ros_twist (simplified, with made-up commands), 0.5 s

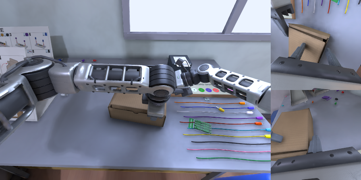R 566 -84 65, 10 85 -52, 99 -12 0, 0. L 426 -56 85, 35 -5 -94, -93 12 -35, 69. Base. Head 2 43. Camera 123 3 464, 73 3 -68, 4 -100 0

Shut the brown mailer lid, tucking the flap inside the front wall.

right_twist: {linear: {x: -0.001, y: -0.008, z: 0.005}, angular: {x: 0.00, y: 0.00, z: 0.00}}
right_gripper: {position: 0.000}
left_twist: {linear: {x: 0.000, y: 0.000, z: -0.015}, angular: {x: 0.00, y: 0.00, z: 0.00}}
left_gripper: {position: 0.068}
cmd_vel: {linear: {x: 0.000, y: 0.000}, angular: {z: 0.000}}
head: {pan: 0.00, tilt: 0.00}
